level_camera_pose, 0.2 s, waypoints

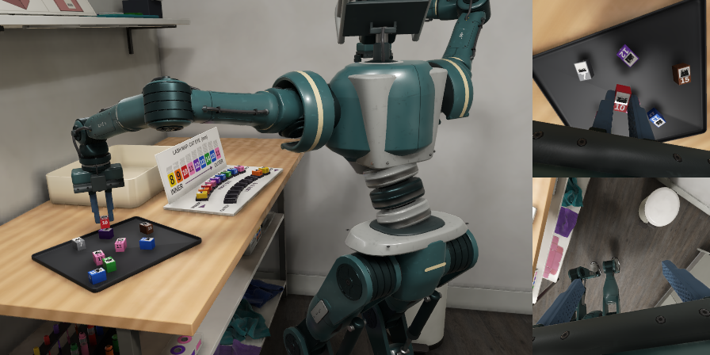R 350 178 1649, 0 100 0, 89 0 46, 110. L -402 415 1082, 1 100 0, 94 -1 34, 19. Base. Camera 1314, -1 29 96, 100 4 0
R588545662500600500589500546110 L400604520501600500594499534019 B500500500

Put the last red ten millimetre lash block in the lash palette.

R587545662 L409604534501600500589499545015
